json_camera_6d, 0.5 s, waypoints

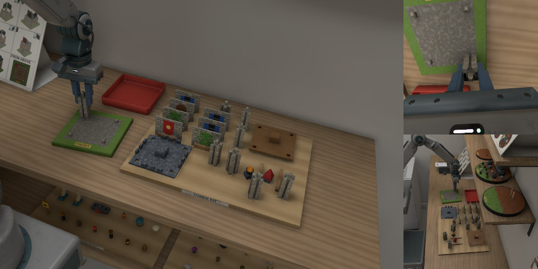R -336 -100 1048, -9 77 63, -98 -20 10, 23. Camera 685, 9 -77 -63
{"arm": {"position": [-0.336, -0.100, 1.048], "rotation": [-0.198, 0.605, -0.771, -0.976, -0.196, 0.097], "gripper": 0.023}}

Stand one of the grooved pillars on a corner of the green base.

{"arm": {"position": [-0.337, -0.096, 1.052], "rotation": [-0.198, 0.607, -0.770, -0.976, -0.195, 0.097], "gripper": 0.000}}
